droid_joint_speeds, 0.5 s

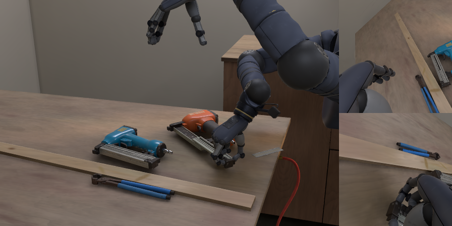R joints 76 -7 -93 101 -137 74 -115, 371 221 26, 0 0 -100, 69 73 0, 17, tips 16 24 107, 17 68 108, 6 45 63, -10 43 56, -22 42 51. L joints 141 68 -95 98 96 -97 30, 462 369 412, 0 0 -100, -100 0 0, 96, tips 15 12 123, 21 -106 124, 4 -106 125, -13 -107 122, -28 -104 102. Torso joints 597. Camera 93 1448 655, 32 -88 -35, -94 -34 -3

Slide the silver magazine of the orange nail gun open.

[0.00, 0.01, 0.00, 0.00, 0.00, 0.00, 0.00, 0.72, -0.003, -0.019, 0.001, -0.003, 0.022, 0.001, 0.000, -0.002, 0.009, 0.000, -0.004, 0.007, -0.001, 0.002, 0.006, 0.00, -0.01, 0.00, 0.00, 0.00, 0.00, 0.00, 0.00, 0.000, 0.000, 0.000, 0.000, 0.000, 0.000, 0.000, 0.000, 0.000, 0.000, 0.000, 0.000, 0.000, 0.000, 0.000, 0.000]
